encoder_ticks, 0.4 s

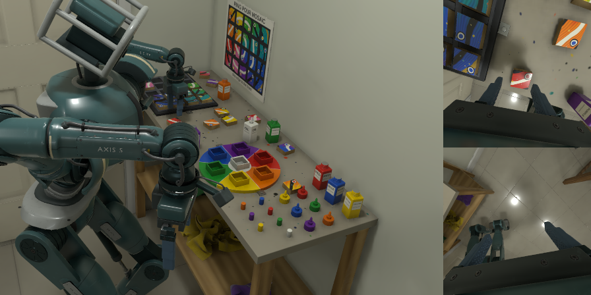R joints 1 130 6 102 131 -88 13, 361 -411 300, 0 0 -100, 0 -100 0, 110. L joints 83 139 -94 127 -92 80 33, 115 529 66, -1 1 -100, 70 -72 -1, 60. Torso joints 327. Base. Camera 513 -1056 923, -11 84 -53, 98 17 7
2064,3532,2117,3208,3538,1045,2196,110,2987,3628,978,3498,1006,2955,2420,60,327,0,0,2048

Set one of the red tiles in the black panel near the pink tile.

2064,3532,2117,3207,3539,1044,2195,110,2986,3627,961,3523,992,2941,2452,60,327,0,0,2048
